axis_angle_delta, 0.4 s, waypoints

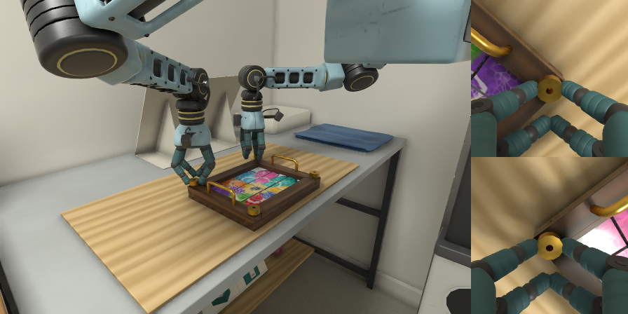R 429 -105 57, -1 0 -100, -80 60 1, 17, tips 18 -16 130, 19 17 131, -19 6 126, -19 -5 126. L 430 106 57, 0 0 -100, 75 67 0, 18, tips 19 17 131, 19 -17 131, -19 -4 127, -19 7 127. Base. Camera -76 490 332, 65 -68 -34, -72 -69 -1

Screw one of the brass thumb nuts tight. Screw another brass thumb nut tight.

right position: 0.7 -1.5 0.1; rotation: -0.01 0.00 -1.00 56.0; gripper: 0.2; thumb: 0.0 1.4 -0.5; index: 0.0 -2.2 -0.9; middle: 0.0 -0.9 -0.3; ring: 0.0 0.8 -0.3
left position: -1.8 -0.4 0.0; rotation: 0.00 0.00 -1.00 60.2; gripper: 0.3; thumb: -0.1 -1.3 -0.4; index: 0.0 1.6 -0.6; middle: 0.0 0.6 -0.3; ring: 0.0 -0.5 -0.2
base: 0.0 0.0 0.0
